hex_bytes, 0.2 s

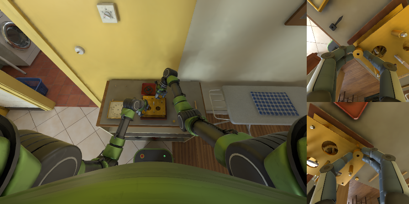R 60 836 476, 1 100 1, 79 -1 61, 20, tips 0 -20 146, 12 17 147, -12 17 147. L -77 835 339, -1 100 -1, 73 2 68, 20, tips 0 21 146, 12 -16 147, -12 -17 146. Base. Head 0 63. Camera 953, 0 89 45, 100 0 0

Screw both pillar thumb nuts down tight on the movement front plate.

8097FF7FB8088047D8DCD80080E7EE80080E7F98008007F38058058007F88017CFD9F8007DC7EC8008007F28007EF7FF800800800800800
